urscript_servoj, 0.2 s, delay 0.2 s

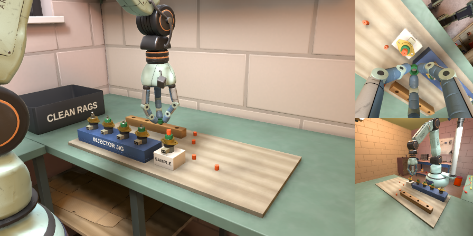R joints -10 6 119 -2 46 -110, 373 68 143, 0 0 -100, -52 85 0, 16, tips 0 -15 147, 14 8 147, -14 8 147. Torso joints 268. Base. Camera -40 -561 398, 57 76 -33, 79 -61 -2
servoj([-0.1811, 0.1131, 2.0785, -0.0411, 0.8109, -1.9132])
rq_move(227)
set_thumb([0.000, -0.015, 0.147])
set_index([0.014, 0.008, 0.147])
set_middle([-0.014, 0.008, 0.147])
set_torso([0.268])
set_base([0.000, 0.000, 0.0000])

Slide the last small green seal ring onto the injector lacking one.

servoj([-0.4340, 0.1135, 2.0844, -0.0749, 0.8175, -1.6391])
rq_move(254)
set_thumb([0.000, -0.012, 0.146])
set_index([0.010, 0.005, 0.145])
set_middle([-0.012, 0.006, 0.145])
